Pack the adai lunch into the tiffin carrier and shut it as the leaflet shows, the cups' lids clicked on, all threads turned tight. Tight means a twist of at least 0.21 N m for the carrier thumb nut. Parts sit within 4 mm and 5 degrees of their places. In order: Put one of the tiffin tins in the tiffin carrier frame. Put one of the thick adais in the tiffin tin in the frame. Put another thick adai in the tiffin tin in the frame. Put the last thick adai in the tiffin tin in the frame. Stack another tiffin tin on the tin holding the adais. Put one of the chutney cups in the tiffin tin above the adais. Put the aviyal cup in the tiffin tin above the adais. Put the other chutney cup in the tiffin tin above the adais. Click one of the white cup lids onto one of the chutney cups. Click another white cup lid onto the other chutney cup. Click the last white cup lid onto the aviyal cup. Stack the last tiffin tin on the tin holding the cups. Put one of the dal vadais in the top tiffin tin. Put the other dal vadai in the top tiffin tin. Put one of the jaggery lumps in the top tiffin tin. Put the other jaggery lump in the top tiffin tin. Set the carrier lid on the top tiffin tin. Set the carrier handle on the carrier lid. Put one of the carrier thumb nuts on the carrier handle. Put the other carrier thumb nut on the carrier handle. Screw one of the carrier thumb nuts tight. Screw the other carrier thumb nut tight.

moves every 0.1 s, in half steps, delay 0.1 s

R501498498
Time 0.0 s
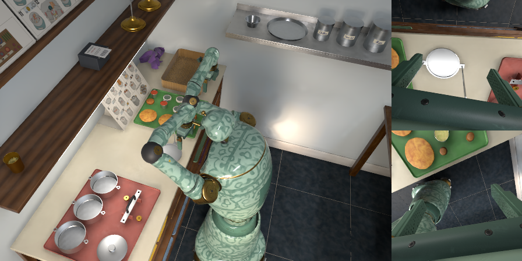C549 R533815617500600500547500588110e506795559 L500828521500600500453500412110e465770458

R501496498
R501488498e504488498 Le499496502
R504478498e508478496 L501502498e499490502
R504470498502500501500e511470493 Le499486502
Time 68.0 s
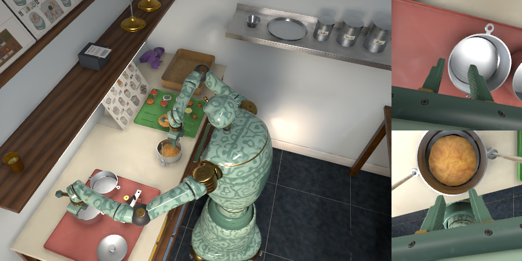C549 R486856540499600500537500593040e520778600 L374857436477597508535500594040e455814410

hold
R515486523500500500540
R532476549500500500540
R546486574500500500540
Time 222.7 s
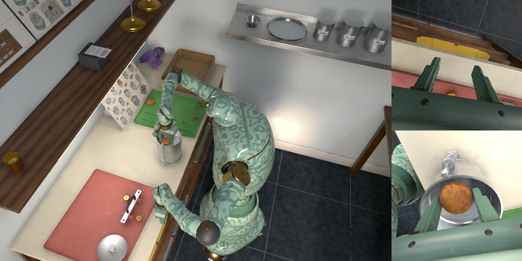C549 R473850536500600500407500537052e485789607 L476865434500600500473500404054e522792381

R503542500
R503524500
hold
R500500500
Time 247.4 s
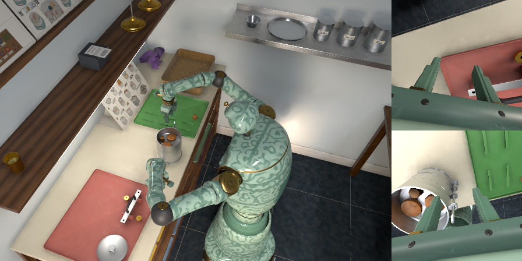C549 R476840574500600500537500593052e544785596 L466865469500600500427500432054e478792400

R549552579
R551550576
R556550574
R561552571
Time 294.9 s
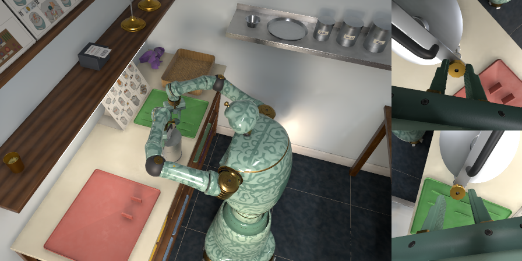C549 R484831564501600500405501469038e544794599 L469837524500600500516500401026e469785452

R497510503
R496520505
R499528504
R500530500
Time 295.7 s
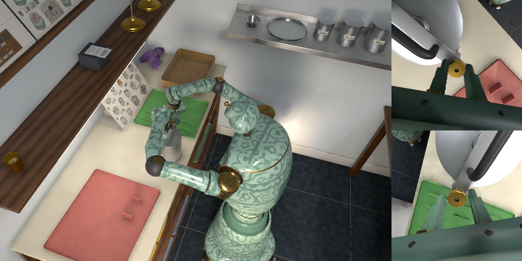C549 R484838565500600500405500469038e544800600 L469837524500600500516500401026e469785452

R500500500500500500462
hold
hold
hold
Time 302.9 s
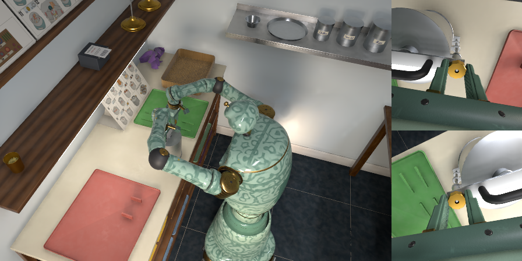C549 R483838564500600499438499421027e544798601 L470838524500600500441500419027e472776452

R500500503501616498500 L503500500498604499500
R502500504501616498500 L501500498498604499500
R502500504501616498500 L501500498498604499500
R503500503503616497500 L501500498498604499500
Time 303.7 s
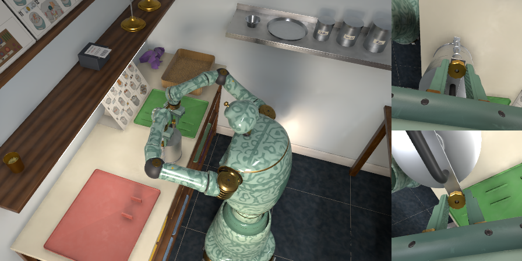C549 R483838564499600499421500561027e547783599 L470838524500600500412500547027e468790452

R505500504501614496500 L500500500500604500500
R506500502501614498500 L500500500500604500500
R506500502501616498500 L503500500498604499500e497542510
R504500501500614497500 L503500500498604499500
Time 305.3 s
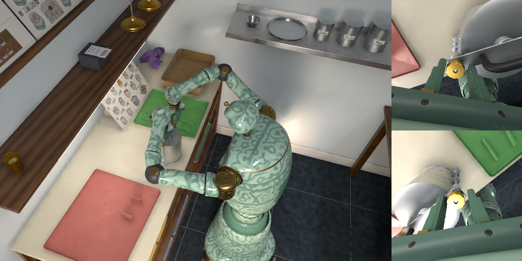C549 R483838565500600500571500570036e548772594 L470838524500600500576500565036e466805455

R501498498498398499500 L500498500500406500500
R500498500499386502500 L501498498502396501500
R500500500499388502500 L500498497502396501500
R503500500500388500500 L501498498500396500500
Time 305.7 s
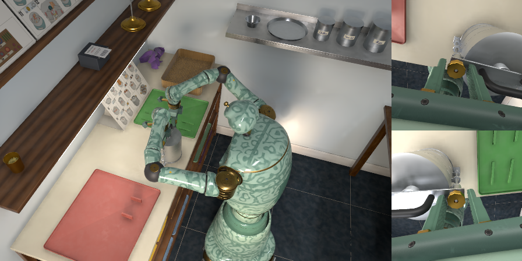C549 R483838565500600500511500599036e548778597 L470838524500600500523500597036e466799454

R503500500500388500500 L500498500500396500500
R500498500499388502500 L500498500502398501500
R500498500500388503500 L500498500500398503500
R501500498502388501500 L501498498500398500500
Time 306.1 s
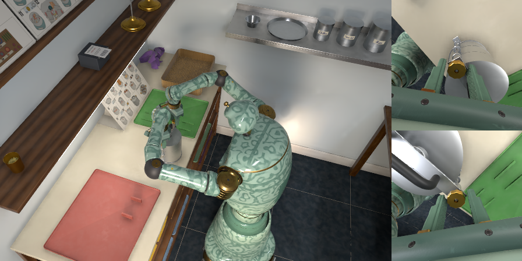C549 R483838565500600499427500568036e546789600 L470839524500600500441500581036e468789452

R501500498500386500500 L501498498500396500500
R501498498500386500500 L501498498502396501500
R500498500500388503500 L501498498502396501500
R500500500500388503500 L501498498500398500500
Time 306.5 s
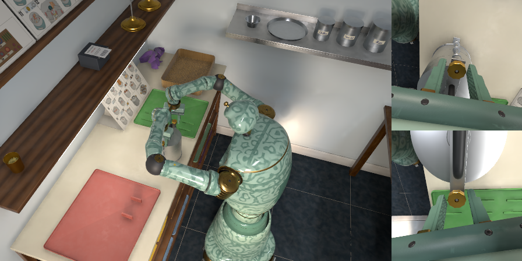C549 R483838565500600500400500491036e545797601 L470839524500600500401500517036e470781452

R501500498500388500500 L500498500500398500500
R501500498500386500500 L500498500502396501500
R500498500500388503500 L501498498502396501500
R502498501500386503500 L501498498502396501500
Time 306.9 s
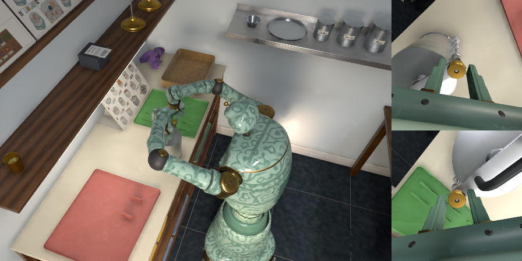C549 R483838565500600500431500427036e543802600 L470839524500600500412500453036e472775453

R503500500502386501500e497514497 L500498500502396501500
R501500498500388500500e500498500 L501498498501398498500e513474506
R501498498500412500500 L501496498503396500500e509484502
R501498498500456500500 L501498498502394501500e504492501
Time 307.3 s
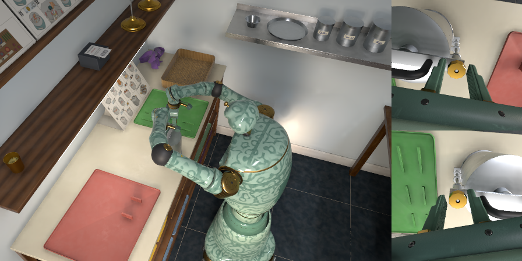C549 R483838565500600500512500401036e542806599 L470838524500600500478500402036e476767454

L500500500500418500500
L500498500500460500500
hold
L503498500
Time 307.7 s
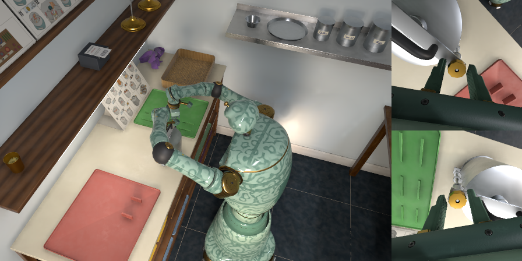C549 R483838565500600500517500401036e542807599 L469838524500600500516500401036e477766454

L503500500500500500500
hold
hold
R498498499
R498498499500500500464 L501498498500500500464
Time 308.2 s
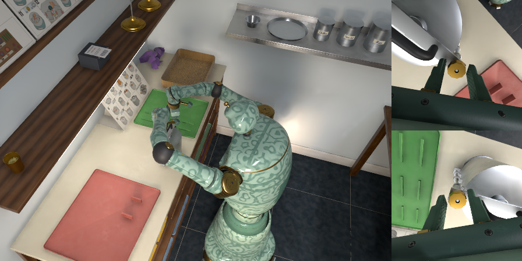C549 R483838565500600500516500401036e542807599 L470839524500600500516500401036e477766454

hold
hold
hold
R500498500500506500500 L500498500500508500500
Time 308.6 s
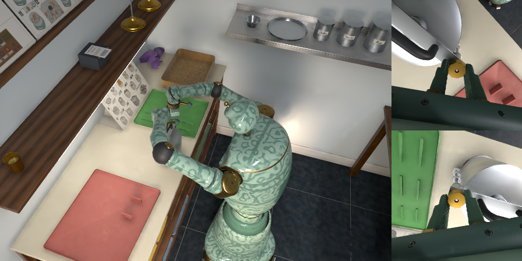C549 R483838564501600500516500401026e542807598 L470839524500600500516500401026e477766454

R500498500500546500500 L500498500500544500500
R500498500502588501500 L501498498500582500500
R500498500500608500500 L501498498500600500500
R503498500501614498500 L503500500498604499500
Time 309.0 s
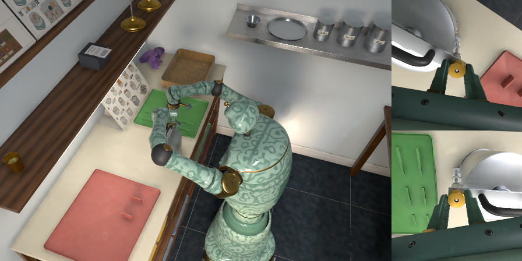C549 R483838564500600500484500401026e543803599 L470838524500600500485500401026e475769453

R503498500501616498500 L503500500498604499500
R501500498501614498500 L501500498498604499500
R501500498501612498500 L501500498498604499500
R501500498501612498500 L501500498498604499500
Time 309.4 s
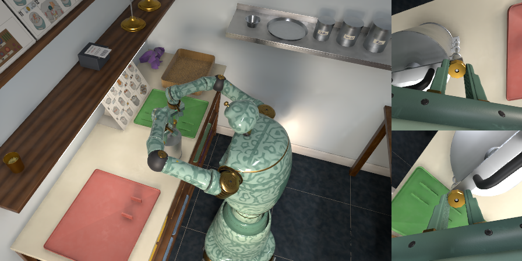C549 R483838565500600500416500445026e545795600 L470838524500600500421500439026e471778452

R501500498501614498500 L501500498498604499500
R500500497501614498500 L501500498498604499500
R500500497501614498500 L501500498500604500500
R500500497498614499500 L501500498500604500500
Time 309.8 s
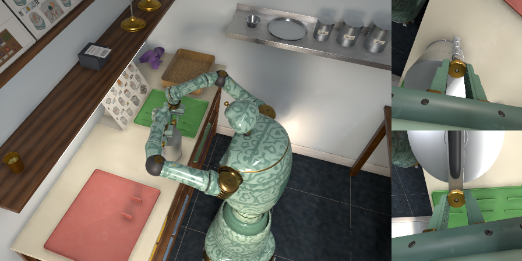C549 R483838565500600500403500525026e546786599 L470838524500600500401500511026e469786452

R500500497498614499500 L501500498498604499500
R500500497501614498500 L501500498498604499500
R498500499501612498500 L501500498498604499500
R498500499500614500500 L501500498498604499500
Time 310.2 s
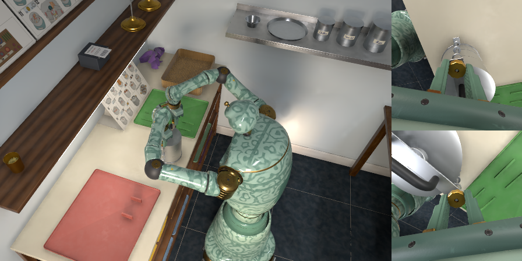C549 R483838565500600500453500589026e547778597 L470838524500600500435500576026e467793452

R498500499500614500500 L500500500498604499500e497544510
R498500499501614498500e504472483 L502500501498606499500
R498500499501612498500e498490490 L502500501500604497500
R497500500500606500500e499504502 L502500501500604497500
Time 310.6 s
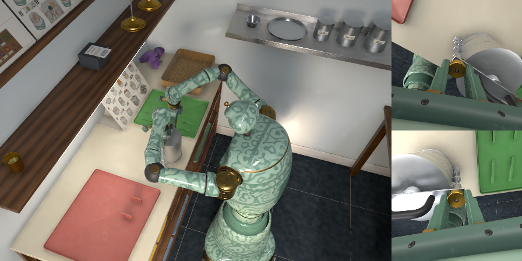C549 R483838564500600500544500590026e548771593 L470838524499600500516500599026e466804455

R497500500500568500500 L502500501498604499500e501510506
R499500502500526500510e500504503 L502500501498598499510
L502500501500562500500e500502503
R500500500 L502500501500522500500
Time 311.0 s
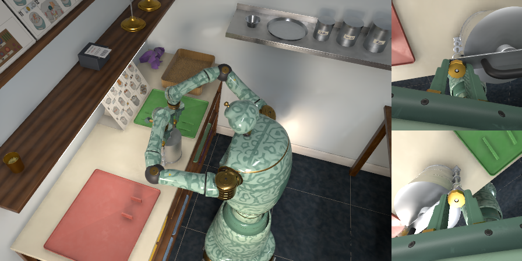C549 R483838565500600500576500565036e548772593 L470838524500600500577500564036e466807456

hold
R503496497502490501500 L501498498500492500500
R501498498502452501500 L501498498500458500500
R500500500500412500500 L500500500500418500500
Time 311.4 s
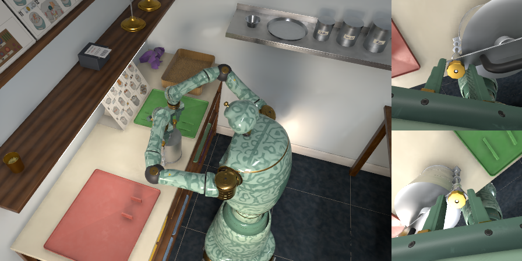C549 R483838564500600500571500570036e548773594 L470838524500600500576500565036e466805455

R500500500499392502500 L500500500500400500500
R500498500499386502500 L500498500502396501500
R501498498500386500500 L501498498502396501500
R501498498500386500500 L501498498500396500500
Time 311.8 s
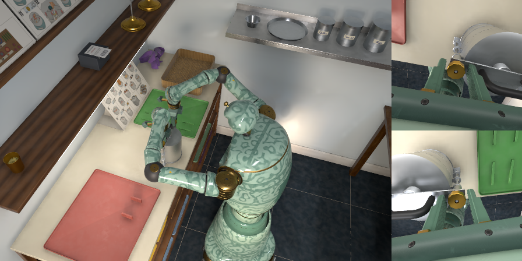C549 R483838565500600500501500600036e547781598 L470839524500600500514500599036e467797453

R501500498500388500500 L501498498500396500500
R502500501499388502500 L500498500500396500500
R502500501500388503500 L501498498502396501500
R501498498502386501500 L501498498502396501500
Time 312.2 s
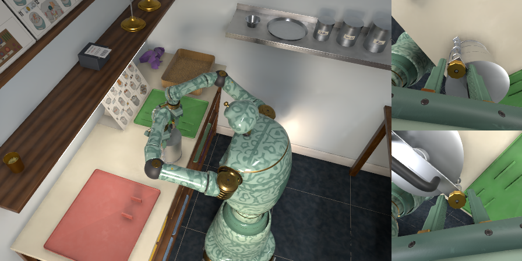C549 R483838565500600499427500568036e546790600 L470839524500600500441500581036e468788452

R501498498500386500500 L501498498500396500500
R501500498500386500500 L500498500500396500500
R500500500499386502500 L500498500500396500500
R501500498500388503500 L501496498500398500500
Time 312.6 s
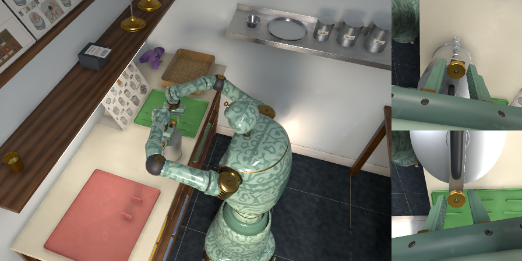C549 R483838565500600500400500491036e544798600 L470839524500600500401500517036e470780452

R501500498502388501500 L500496497502398501500
R501498498502388501500 L501498498502396501500
R500498500500388500500 L501498498500396500500
R500500500499386502500e497518497 L500498500500396500500
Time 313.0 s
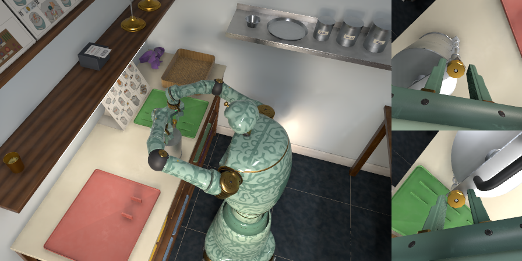C549 R483838564500600500431500427036e543803599 L470839524500600500412500453036e473774452

R501500498499386502500e498508499 L500498500502396501500
R503498500502394501500e500504500 L500498500502396501500e513476506
R503498500502432501500 L503498500502396501500e504492501
L501498498500404500500e502498501
